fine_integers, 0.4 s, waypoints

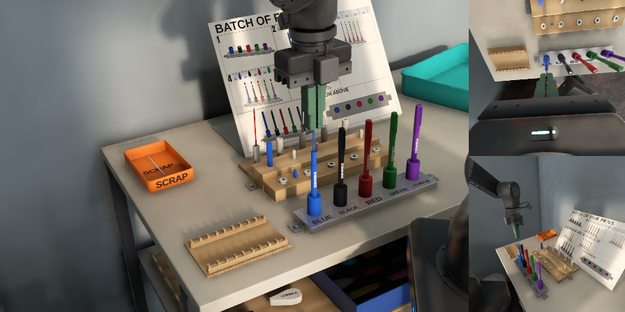R 326 -153 190, -1 0 -100, -78 -62 0, 3. Camera 257 629 550, 22 -85 -47, -97 -21 -7
32613,-15303,18969,-28306,13625,125,255

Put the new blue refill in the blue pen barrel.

32626,-15213,14920,-28304,13625,70,15
